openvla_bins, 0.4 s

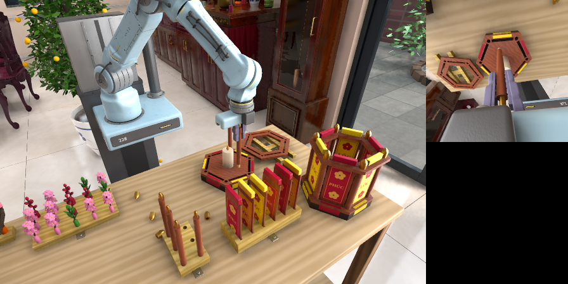R 85 -21 782, 5 82 56, -87 31 -39, 13. Camera 615, -4 -82 -57

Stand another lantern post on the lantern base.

158 103 174 128 128 128 1
